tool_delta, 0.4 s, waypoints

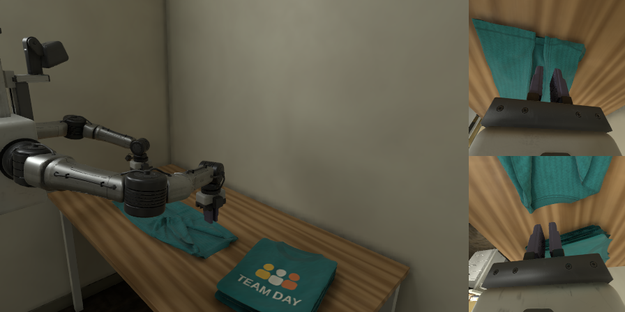R -69 543 1014, 0 100 0, 73 -1 68, 11. L -443 589 1475, 0 100 0, 73 0 69, 16. Base. Camera 690, 1 29 96, 100 -3 0

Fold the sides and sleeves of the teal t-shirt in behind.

R550457580500500500539
